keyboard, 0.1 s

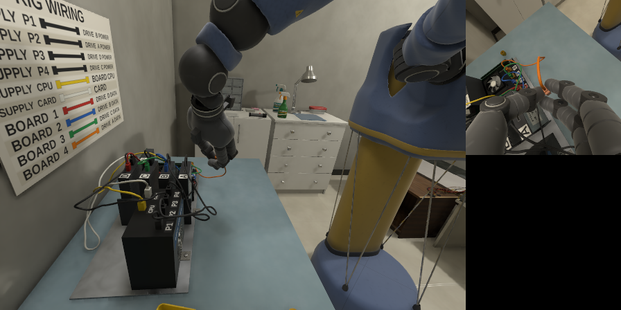R -34 233 503, 4 82 57, 82 30 -49, 0, tips 0 -9 176, 15 11 178, -15 4 175. Base. Camera 1231, 3 41 91, 100 -7 0

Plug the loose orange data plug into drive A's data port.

> a3 s1
